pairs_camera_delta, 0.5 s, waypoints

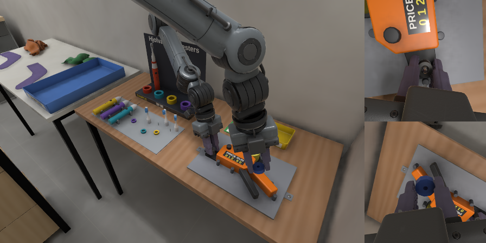R 185 105 508, 31 80 51, -95 22 22, 28. L 109 100 758, 23 90 38, -83 39 -40, 20. Base. Camera 606, -4 -77 -64

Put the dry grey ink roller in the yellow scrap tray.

R: position x=+0 y=+0 z=+0 grip=-10 | L: position x=+3 y=-36 z=-28 rotation rx=-0.2 ry=-0.4 rz=-0.6 grip=-3 | base forward=+0 left=+0 turn_left=+0.0
